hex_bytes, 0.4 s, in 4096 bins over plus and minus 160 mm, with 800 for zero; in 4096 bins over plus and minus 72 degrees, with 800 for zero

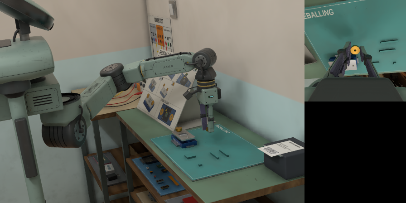R 146 569 1601, 0 100 0, 20 0 -98, 24. Camera 638, -3 27 96, 99 11 0

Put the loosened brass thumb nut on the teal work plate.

8C87FB92E800802A52D42
